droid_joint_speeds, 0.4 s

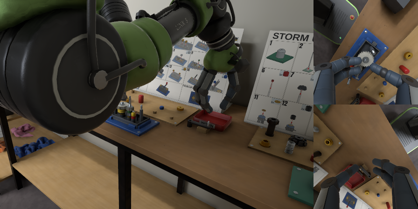R joints -2 -9 119 -23 -77 -144, 452 -254 110, 0 0 -100, -82 58 0, 31, tips 0 -25 145, 12 23 146, -12 23 146. L joints -43 -4 107 -40 -91 -111, 404 20 74, 1 3 -100, 85 52 2, 17, tips 0 17 129, 12 -16 131, -12 -16 131. Torso joints 640. Base. Camera -50 -405 302, 78 51 -37, 56 -83 5

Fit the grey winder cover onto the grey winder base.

[0.00, 0.00, 0.00, 0.00, 0.00, 0.00, 0.75, 0.000, 0.000, 0.000, 0.000, 0.000, 0.000, 0.000, 0.000, 0.000, 0.03, 0.00, 0.14, 0.04, -0.08, -0.08, 0.87, 0.000, 0.000, 0.000, 0.000, 0.000, 0.000, 0.000, 0.000, 0.000, 0.000, 0.000, 0.000, 0.000]
